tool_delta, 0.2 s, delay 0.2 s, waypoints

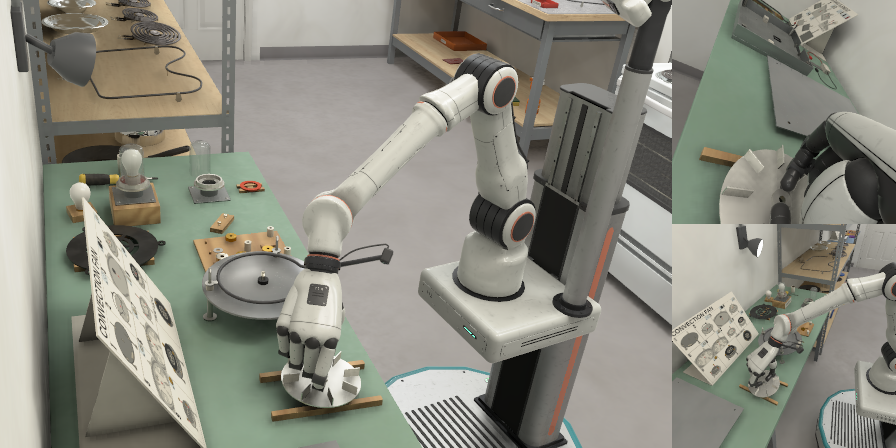R 43 890 1037, 0 100 -6, -12 -6 -99, 6, tips 24 46 155, 25 84 157, 9 63 91, -14 60 81, -31 59 73. Base. Camera 919, 4 48 88, 100 -8 0

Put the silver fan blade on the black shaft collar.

R500501488501501500494t501511495i502488494m500500499r500501499l501501499 B500500500
